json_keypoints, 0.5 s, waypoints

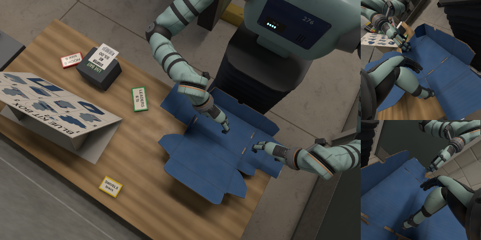R 416 -41 951, 0 2 -100, 8 100 2, 81, tips 12 -16 100, 18 84 105, 4 86 105. L 417 164 952, 0 8 -100, -5 100 8, 58, tips 13 -4 104, 17 -74 105, 4 -75 105. Base. Camera 699 -34 1732, -27 -13 -95, -54 84 4
{"right": {"points": [416.0, -43.9, 1070.5, 411.7, -91.1, 949.3, 419.7, 9.1, 951.7], "thumb": [12.4, -15.8, 100.3], "index": [17.8, 84.4, 104.8], "middle": [3.9, 85.5, 104.9]}, "left": {"points": [417.0, 155.3, 1071.2, 414.9, 203.2, 954.5, 419.0, 125.4, 948.6], "thumb": [12.7, -3.8, 104.5], "index": [17.3, -74.4, 105.0], "middle": [3.7, -74.7, 105.3]}, "base": [0.0, 0.0, 0.000]}

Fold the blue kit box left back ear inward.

{"right": {"points": [405.5, -25.6, 993.8, 401.3, -67.0, 873.9, 409.1, 15.3, 873.7], "thumb": [12.3, -1.1, 104.1], "index": [17.8, 74.9, 105.1], "middle": [3.9, 75.0, 105.3]}, "left": {"points": [417.5, 219.6, 1080.1, 415.5, 274.3, 966.4, 417.9, 197.0, 955.9], "thumb": [12.6, -3.7, 104.6], "index": [17.3, -74.3, 105.0], "middle": [3.7, -75.2, 105.4]}, "base": [0.3, 0.0, 0.000]}
